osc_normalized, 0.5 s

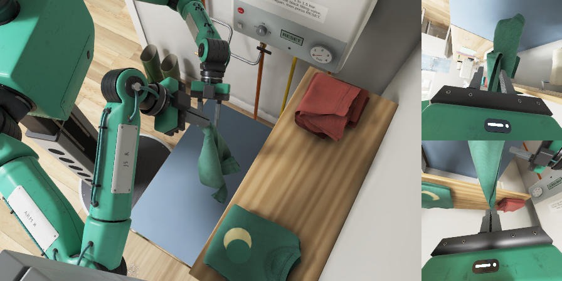R 533 -120 1407, 65 15 -74, -22 98 0, 2. L 506 -19 1182, 5 -83 -55, 100 6 -1, 38. Base. Camera 671 -475 2142, -14 38 -91, 98 21 -6

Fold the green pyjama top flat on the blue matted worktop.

[0.000, 0.000, 0.000, 0.000, 0.000, 0.000, 1.00, 0.030, -0.189, -0.160, 0.000, 0.000, 0.000, 0.30, 0.000, 0.000, 0.000]
